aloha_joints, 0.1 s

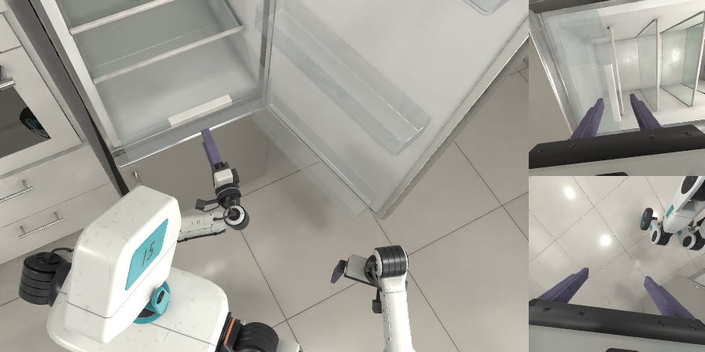R joints 136 98 -112 121 -83 113 -154, 295 -450 930, 0 0 -100, 0 100 0, 128. L joints 37 -9 -61 78 -64 -103 -14, 578 76 907, 78 63 0, 0 0 100, 60. Torso joints 266. Camera -39 -234 2162, 41 8 -91, 31 -95 5
[0.649, -0.153, -1.066, 1.369, -1.124, -1.800, -0.242, 0.47, 2.375, 1.709, -1.956, 2.107, -1.441, 1.976, -2.696, 1.00, 0.266]

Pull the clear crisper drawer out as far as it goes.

done
